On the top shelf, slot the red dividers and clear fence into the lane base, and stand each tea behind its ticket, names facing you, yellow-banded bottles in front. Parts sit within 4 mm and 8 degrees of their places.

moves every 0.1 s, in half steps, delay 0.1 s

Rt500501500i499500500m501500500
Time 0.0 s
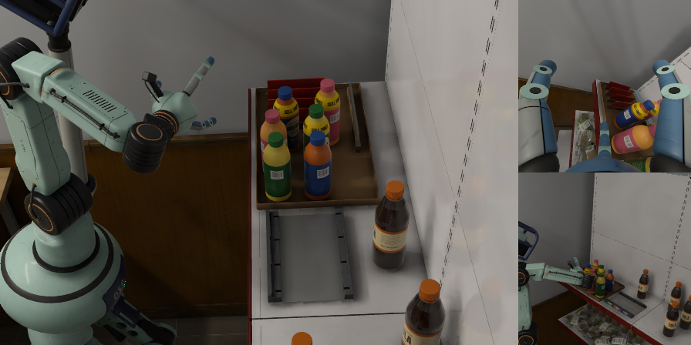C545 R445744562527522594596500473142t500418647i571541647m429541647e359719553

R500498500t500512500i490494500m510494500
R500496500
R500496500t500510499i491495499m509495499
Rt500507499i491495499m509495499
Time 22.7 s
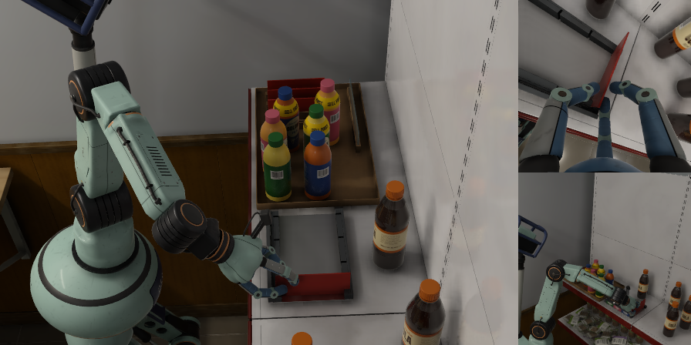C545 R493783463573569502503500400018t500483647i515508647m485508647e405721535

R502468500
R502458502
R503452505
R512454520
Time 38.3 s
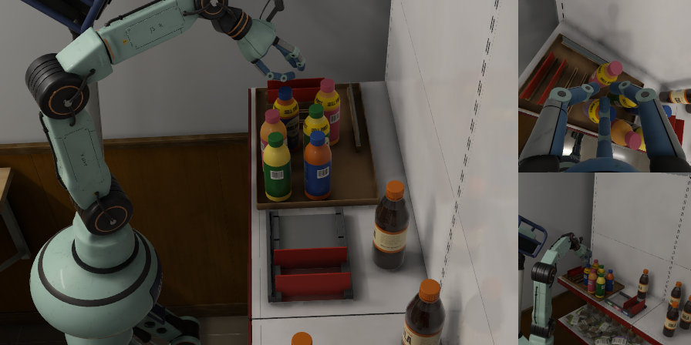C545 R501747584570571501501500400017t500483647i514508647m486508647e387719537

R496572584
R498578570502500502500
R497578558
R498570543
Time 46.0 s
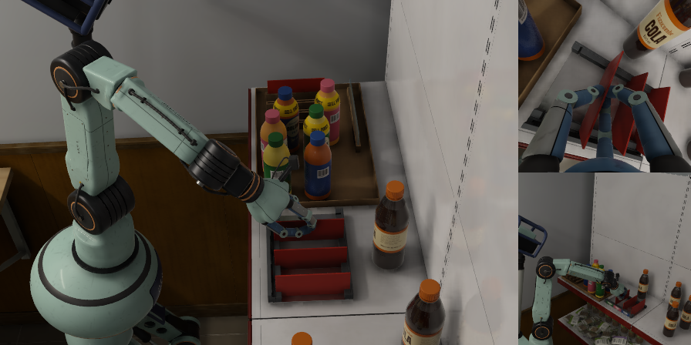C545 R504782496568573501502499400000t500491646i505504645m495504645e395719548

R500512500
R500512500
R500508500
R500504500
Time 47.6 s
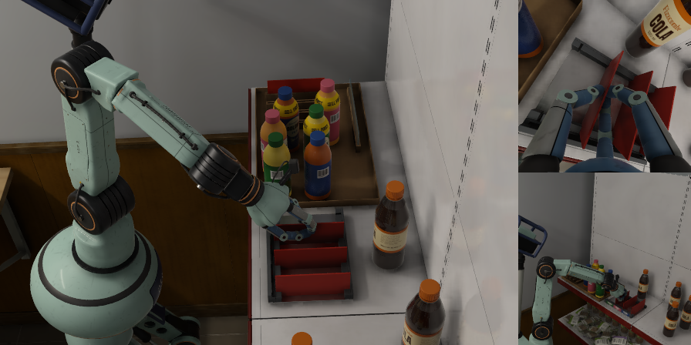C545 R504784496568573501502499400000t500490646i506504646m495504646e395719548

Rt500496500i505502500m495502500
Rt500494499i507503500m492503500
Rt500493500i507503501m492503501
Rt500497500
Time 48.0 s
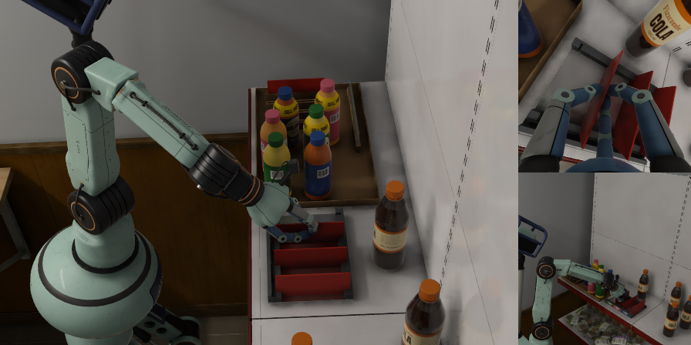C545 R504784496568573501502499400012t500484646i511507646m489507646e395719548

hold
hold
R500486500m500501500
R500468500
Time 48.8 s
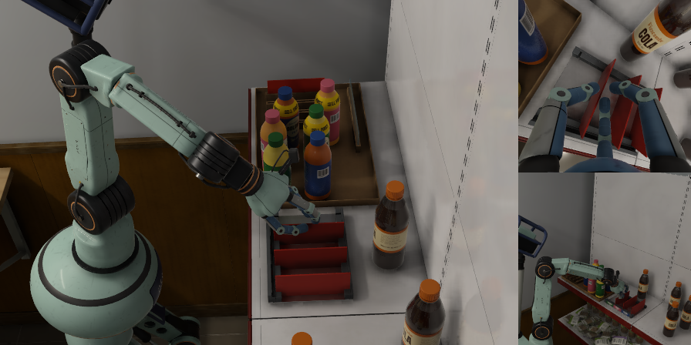C545 R504774497568573501502499400018t500483646i515508647m485509647e393719549

R498438562
R498430574
R498424580
R498426584
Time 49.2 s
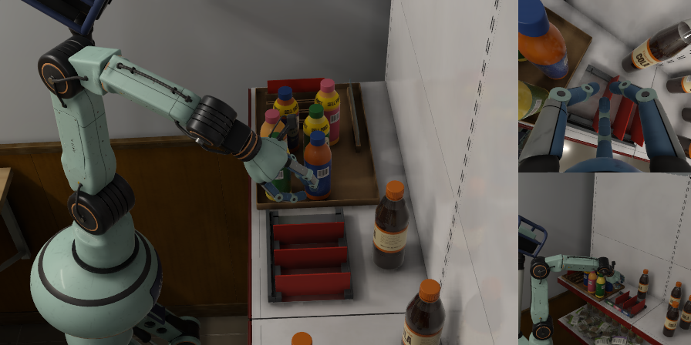C545 R504760511568573500502499400018t500483646i515508647m485508647e385719553

R500436590502500500500
R499446596
R498462590
R498476580
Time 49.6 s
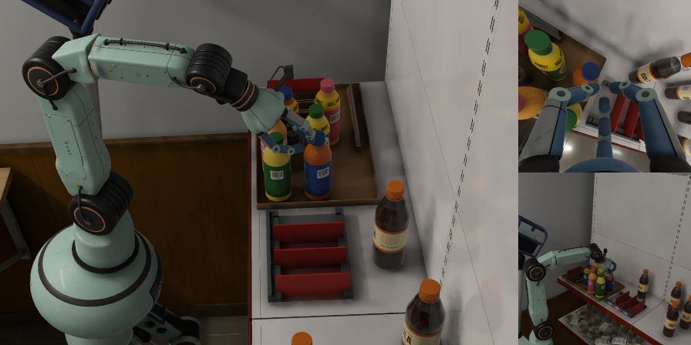C545 R503747530569573500501499400018t500483646i515508647m485508647e378719550

R499488566
R500494553
R500496561
R497498578
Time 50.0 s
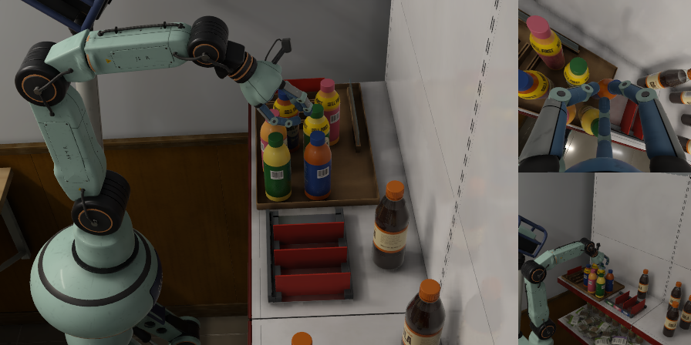C545 R503744544569573500501500400018t500483646i515508647m485508647e376719545

R496500595
R497502598502500498500
R499502586
R499504567
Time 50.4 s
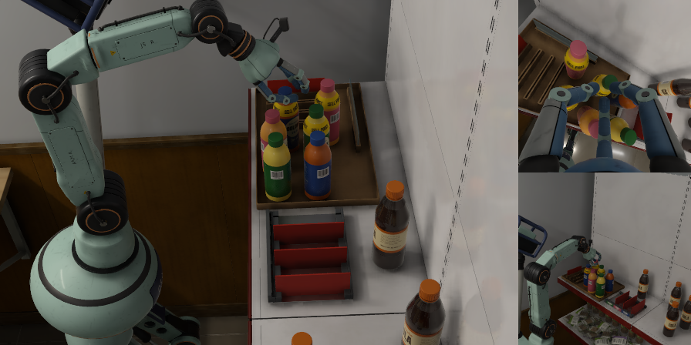C545 R502744564569572500500500400018t500483646i515508647m485508647e379719539

R497506556
R497508556
R498516572
R499528588
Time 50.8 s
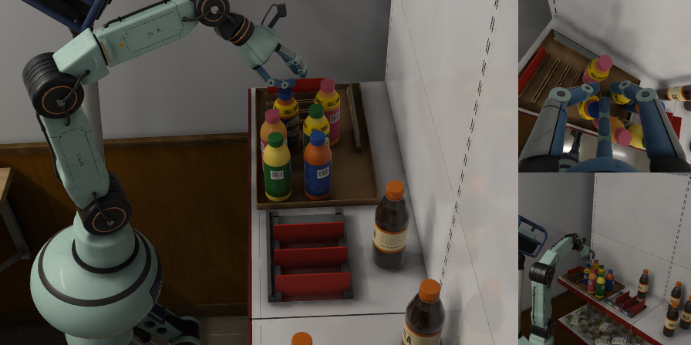C545 R501745577569572501500500400018t500483646i515508647m485508647e384719537

R497542598
R497552596
R496562595
R497566588
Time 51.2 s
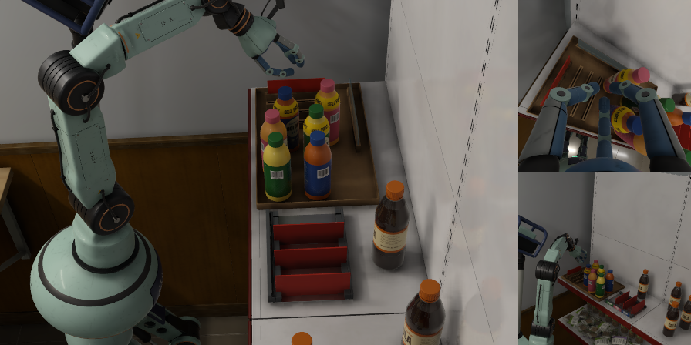C545 R501755597569572500500500400018t500483646i515508647m485508647e394719541

R498566580
R496566570
R496556544502500500500
R498544519
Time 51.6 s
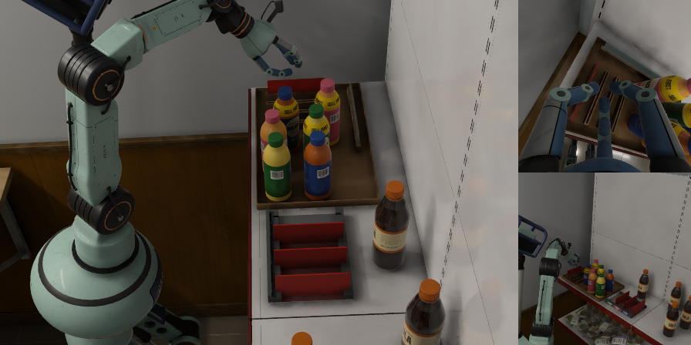C545 R500769614569572500500500400018t500483646i515508647m485508647e400720548

R499524504
hold
hold
hold
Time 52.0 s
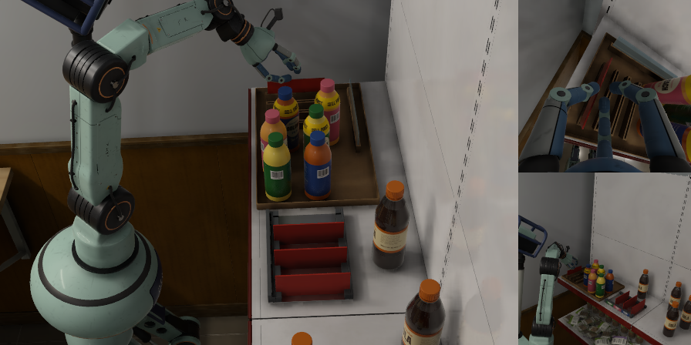C545 R500774615569572501500501400018t500483646i515508647m485508647e401720549

R508508500
R512516500
R510522500
R506526499
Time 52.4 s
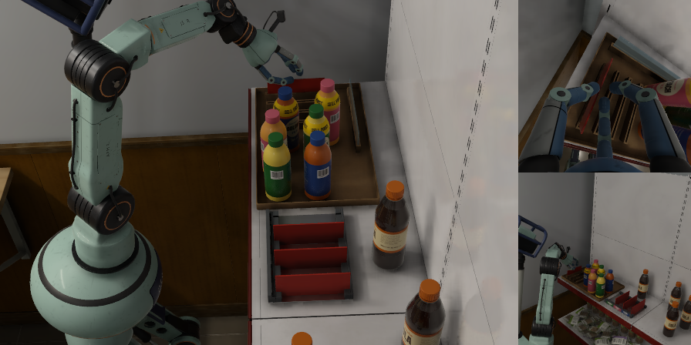C545 R502776615569572501500501400018t500483646i515508647m485508647e402720550

R502528498
R500528500
R500524500
R500522500
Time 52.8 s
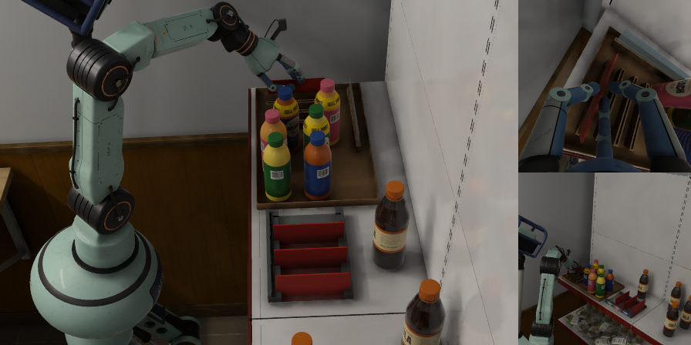C545 R502782615569572501500501400018t500483646i515508647m485508647e403720551

R500514500
hold
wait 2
Rt500504500i495498500m504498500
hold
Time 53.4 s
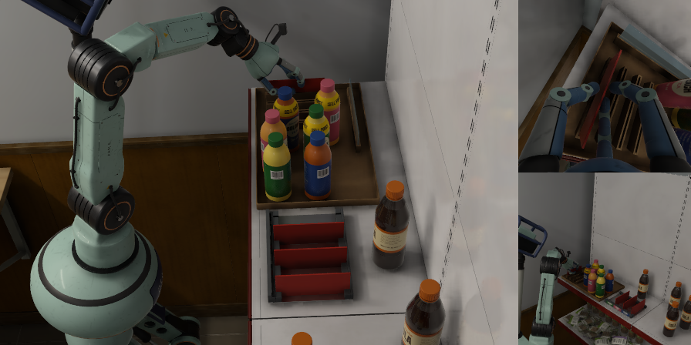C545 R502784615569572501500501400018t500483646i515508647m485508647e403720551

Rt500504500i495497500m505498500
Rt500504500i495497500m505498500
Rt500504500i495497500m505498500
Ri495497500m505497500
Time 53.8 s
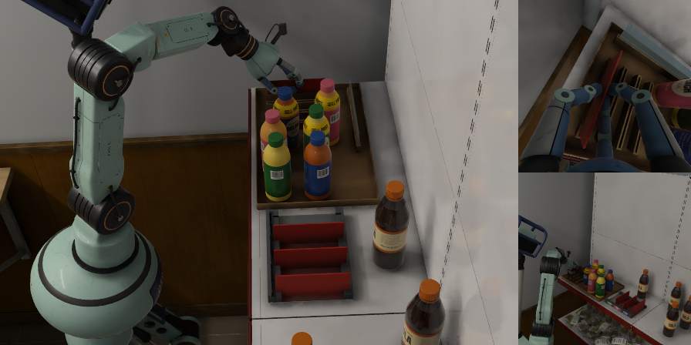C545 R502784615569572501500501400006t500488647i509505647m491506647e403720551

Rt500499500i495497499m505497500
Rt500505497i493495495m506496496
R500500500t500516491i481488485m518489486
Rt500525485i472483475m527484475
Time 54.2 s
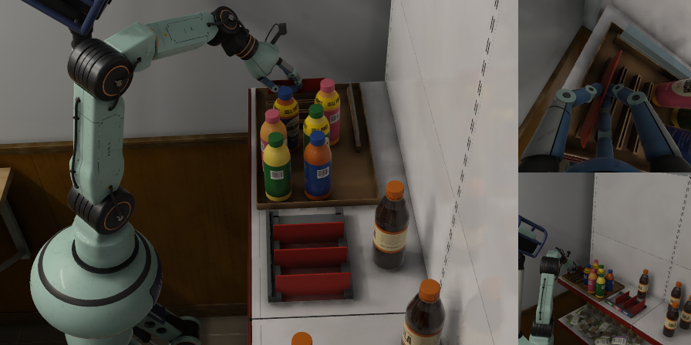C545 R502784615569572501500501400001t500488646i506504647m494504647e403720551

R500494500t500526484i470483472m529483473
R500484500
R500468498t500524484
R500454498
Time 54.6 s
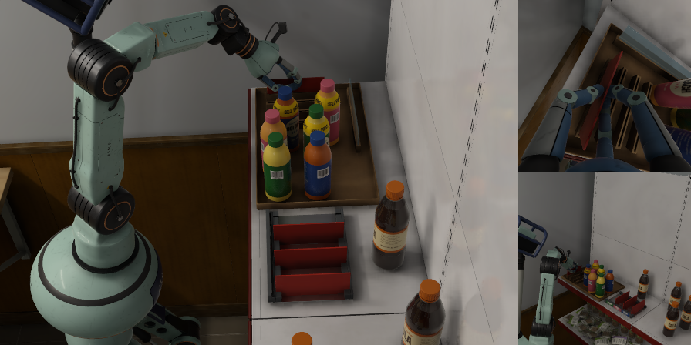C545 R502782615569572501500501400000t500491646i505504646m495503646e402720550

R500444492
R502438477
R502430461
R502420449
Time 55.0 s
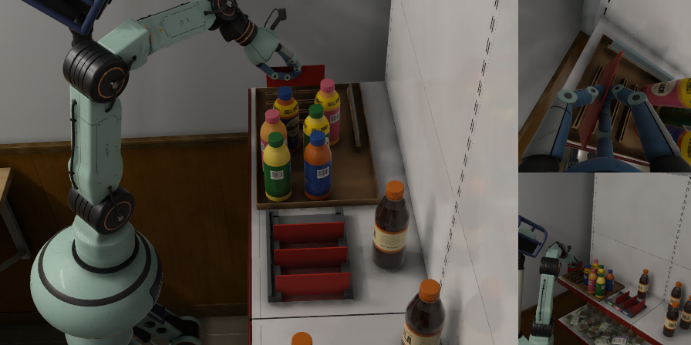C545 R502769612569572501500501400000t500491646i505504646m495503646e399720547

R502412440
R500410439
R501412434
R502418428
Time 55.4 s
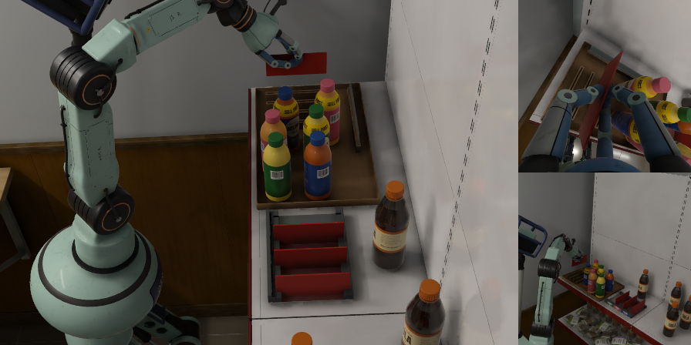C545 R502751599569572501501501400000t500491646i505504646m495503646e394719541

R502430420
R502444410
R503462402
R503478393
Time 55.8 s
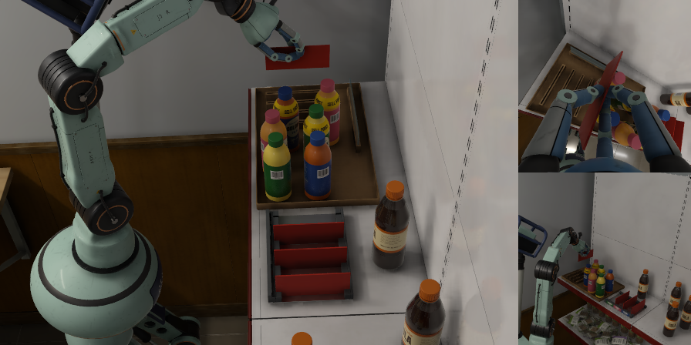C545 R503737580569572502501502400000t500491646i505504646m495503646e387719539

R501490392
R501494392
R502498389
R503502391
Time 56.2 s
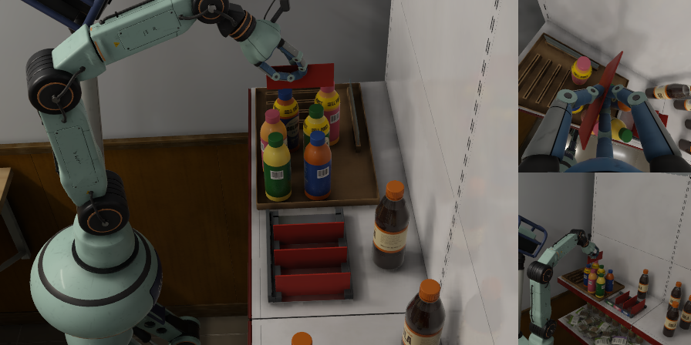C545 R503734557569572502501502400000t500491646i505504646m495503646e379719543

R502506389
R500512390
R500526398
R500542408
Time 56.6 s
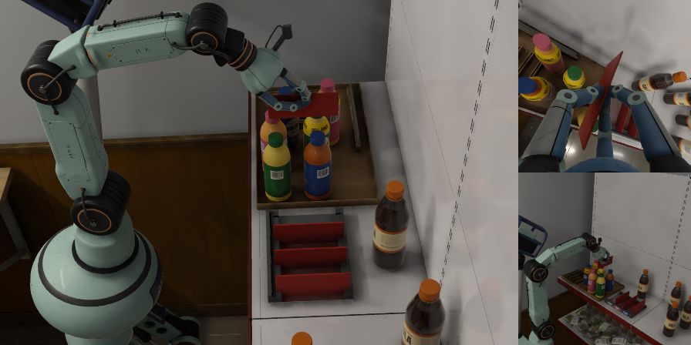C545 R504736534570572502501501400000t500491646i505504646m495503646e380719550

R501560424498500500500
R500578439
R498592451
R498598462
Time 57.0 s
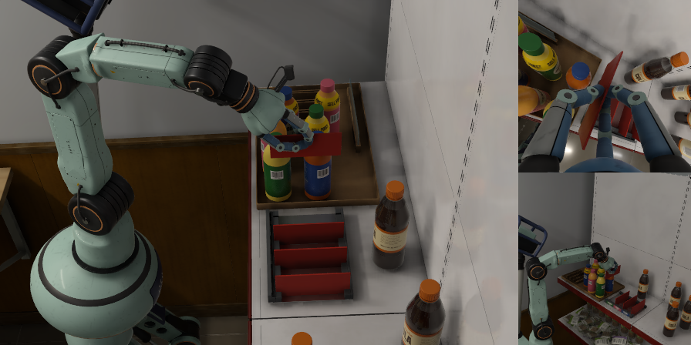C545 R504751518569572502502501400000t500491646i505504646m495503646e383719553

R500598469
R500590478
R498574488
R497556495
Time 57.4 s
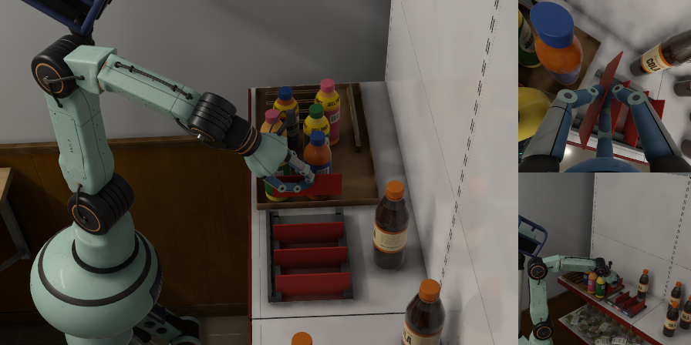C545 R504771512569572501501501400000t500491646i505504646m495503646e385719553

R498536498
hold
R500502500
hold
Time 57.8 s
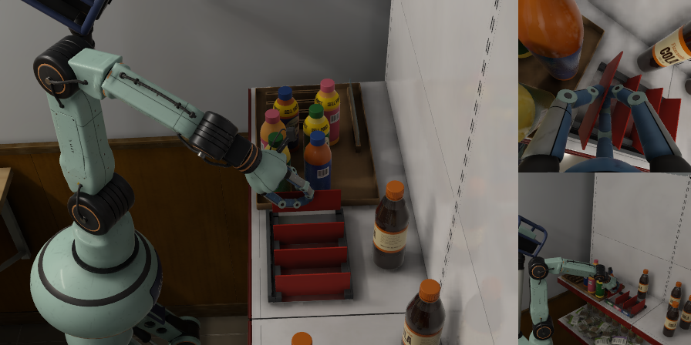C545 R504777512569572501501500400000t500491646i505504646m495503646e386719552

hold
R500502500498500500500
R502506500
R502510500498500500500
R500512500498498500500
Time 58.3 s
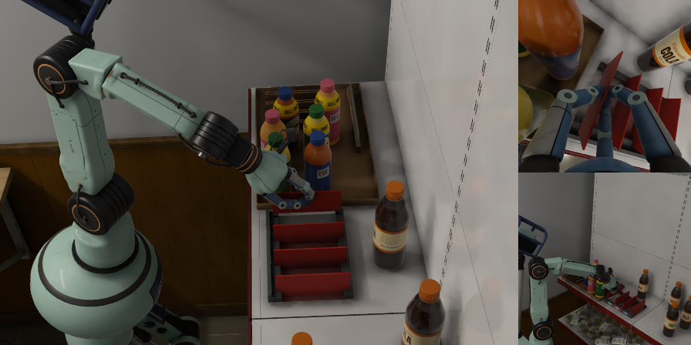C545 R504778512569572500501499400000t500491646i505504646m495503646e386719552

R500512500
R500510500
R500510500
R500512500
